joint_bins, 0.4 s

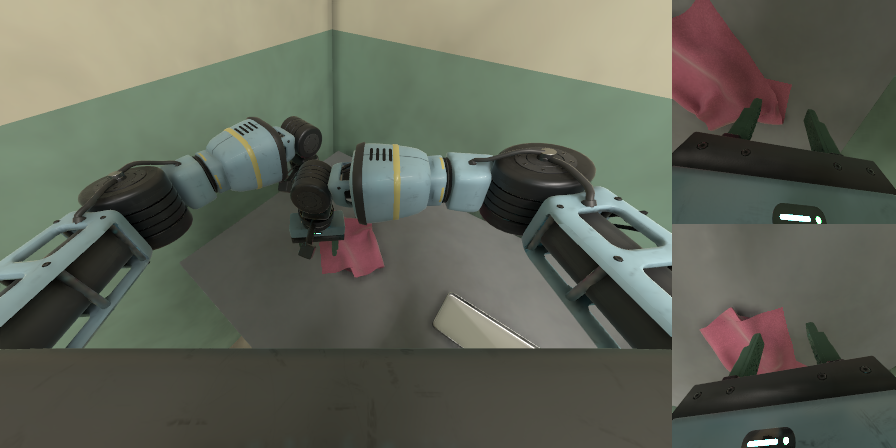R joints 105 6 -100 87 86 -79 77, 444 40 97, -1 1 -100, -8 100 1, 60. L joints 98 9 -85 55 79 -86 6, 606 75 97, 0 -1 -100, 64 76 0, 60. Torso joints 461. Base. Head 0 52. Camera 155 0 571, 62 0 -78, 0 -100 0

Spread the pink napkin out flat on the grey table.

124 128 125 127 123 132 128 122 128 128 128 128 128 128 128 139 128 128 128 128 128 128
